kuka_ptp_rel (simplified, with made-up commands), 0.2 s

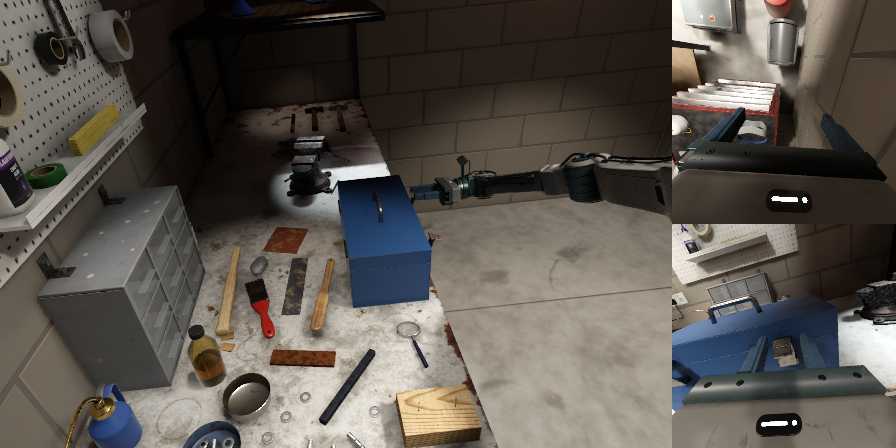R joints -15 67 29 15 68 -111, 374 -914 143, 100 1 0, 1 -99 -15, 46. L joints -25 129 60 135 -86 -23, 527 708 476, 0 0 -100, 0 100 0, 110. Torso joints 871. Camera 644 187 787, -1 -83 -55, -99 7 -8

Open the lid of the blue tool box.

R: PTP_REL {A1 1.54, A2 -0.21, A3 -0.04, A4 -1.48, A5 -0.68, A6 0.38}
L: PTP_REL {A1 -0.06, A2 0.03, A3 -0.04, A4 0.04, A5 0.01, A6 -0.02}
